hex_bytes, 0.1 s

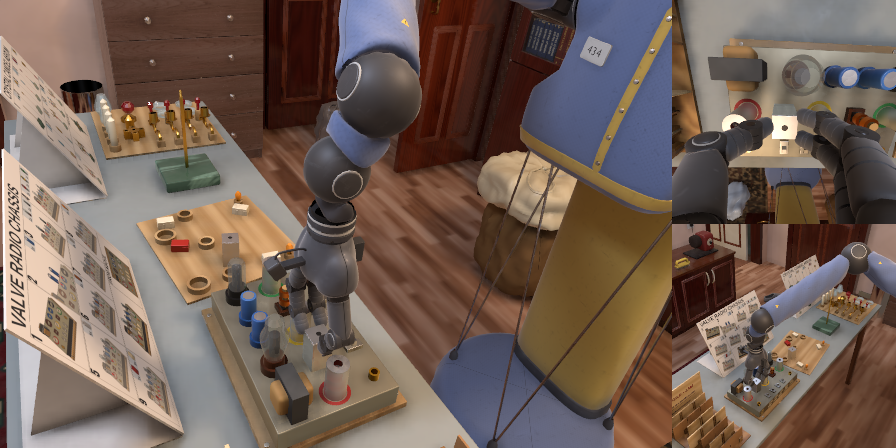R 18 536 532, -2 100 2, -44 -3 90, 26, tips 0 -24 176, 15 24 178, -15 25 177. Base. Camera 651, 4 55 83, 100 -8 0

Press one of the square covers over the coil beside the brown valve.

800800800800800800ECB80074A85680089883B800891839800800800
